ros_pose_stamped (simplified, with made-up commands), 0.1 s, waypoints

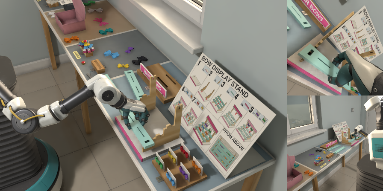R 567 -563 833, 3 -22 -98, 100 1 3, 37, tips 15 13 124, 24 66 125, 7 66 125, -10 43 56, -22 42 51. Base. Camera 180 -1372 1735, 35 68 -64, 89 -46 0
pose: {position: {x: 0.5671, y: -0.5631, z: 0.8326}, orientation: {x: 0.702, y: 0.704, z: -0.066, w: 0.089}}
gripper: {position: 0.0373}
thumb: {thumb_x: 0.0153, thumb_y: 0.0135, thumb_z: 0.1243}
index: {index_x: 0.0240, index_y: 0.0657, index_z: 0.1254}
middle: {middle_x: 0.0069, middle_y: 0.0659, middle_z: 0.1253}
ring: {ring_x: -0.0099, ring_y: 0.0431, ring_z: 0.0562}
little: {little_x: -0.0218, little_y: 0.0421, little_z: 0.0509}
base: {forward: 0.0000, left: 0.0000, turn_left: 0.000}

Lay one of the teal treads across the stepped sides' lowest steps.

pose: {position: {x: 0.5672, y: -0.5642, z: 0.8290}, orientation: {x: 0.702, y: 0.703, z: -0.065, w: 0.094}}
gripper: {position: 0.0235}
thumb: {thumb_x: 0.0162, thumb_y: 0.0276, thumb_z: 0.1224}
index: {index_x: 0.0231, index_y: 0.0592, index_z: 0.1237}
middle: {middle_x: 0.0065, middle_y: 0.0598, middle_z: 0.1233}
ring: {ring_x: -0.0100, ring_y: 0.0433, ring_z: 0.0561}
little: {little_x: -0.0211, little_y: 0.0409, little_z: 0.0523}
base: {forward: 0.0000, left: 0.0002, turn_left: 0.000}
